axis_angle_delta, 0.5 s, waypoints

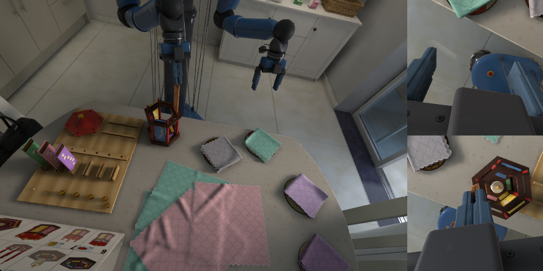R 414 -54 312, 41 10 -91, 23 -97 0, 4. L 364 339 243, 26 0 -97, 0 -100 0, 94. Base. Camera 965 -120 768, -55 22 -81, 16 98 15

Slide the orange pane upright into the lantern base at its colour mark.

right position: 0.0 0.0 -8.1; gripper: 0.0
left position: 0.0 0.0 0.0
base: 0.0 0.0 0.0
